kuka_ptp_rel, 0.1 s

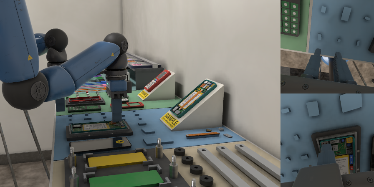R joints -41 4 107 0 -111 40, 360 28 28, 0 0 -100, 2 -100 0, 0. L joints -26 -39 142 0 -103 -153, 187 162 39, 0 0 -100, 1 -100 0, 30. Torso joints 699. Base. Camera 224 -891 314, 22 95 -22, 97 -23 0

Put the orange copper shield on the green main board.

R: PTP_REL {A1 -0.05, A2 -0.06, A3 -0.38, A4 0.01, A5 0.42, A6 0.06}
L: PTP_REL {A1 0.11, A2 0.05, A3 -0.03, A4 0.01, A5 -0.03, A6 -0.11}
